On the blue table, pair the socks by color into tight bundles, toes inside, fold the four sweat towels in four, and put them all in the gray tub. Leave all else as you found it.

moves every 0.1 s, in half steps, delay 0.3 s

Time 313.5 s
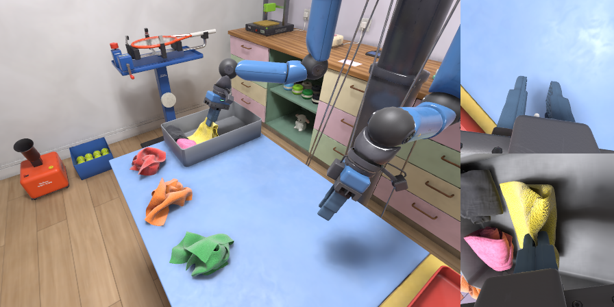C538 R478638471462589474574546549003e580584485 L553621344460591487538530588025e639584398

R517524511497500506500
R516522510499500504500
R516522510499500504500
R513520510
R510514507499502501500
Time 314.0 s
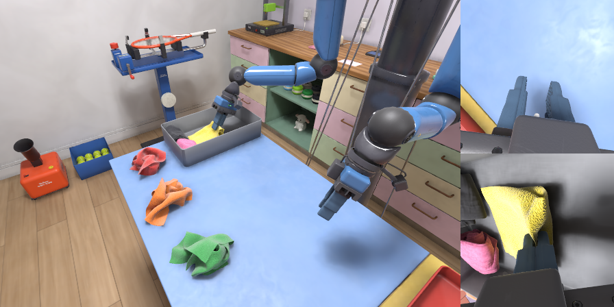C538 R483646474456585471571553547003e587583484 L553621344460591487538530588025e639584398

R506508503
hold
R500500500
hold
R501500501
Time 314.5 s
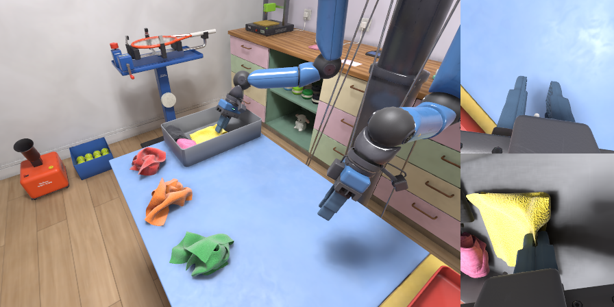C538 R485649476455584471570554546003e589583484 L553621344460591487538530588025e639584398

R504500504501498496500
R507500504504498493500
R509500505507500490500
R510502507510500487500
R511500508508500486500
R511500508508498486500
R511500508510498487500
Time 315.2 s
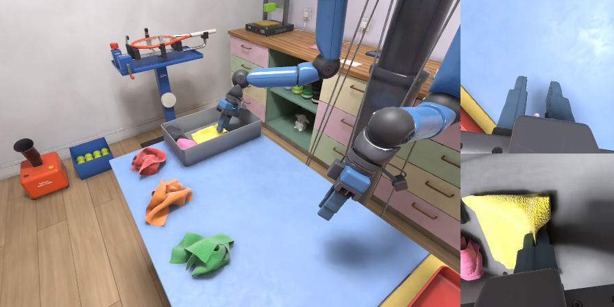C538 R487649477462589475574546549003e588583484 L553621344460591487538530588025e639584398

R511500508508500489500
R510500507507500487500
R509500505505500489500
R504500504
R501500501501500499500
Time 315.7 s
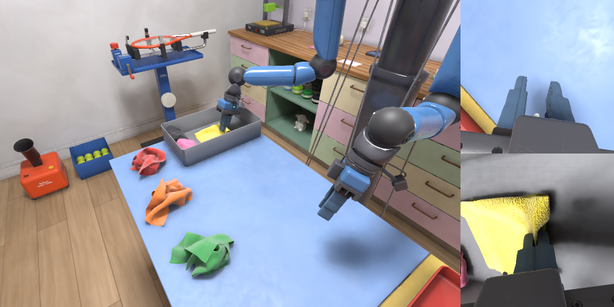C538 R490649479474595482579531553003e585584485 L553621344460591487538530588025e639584398

hold
hold
R496492496
R489482492499500501500
R484476490499500504500
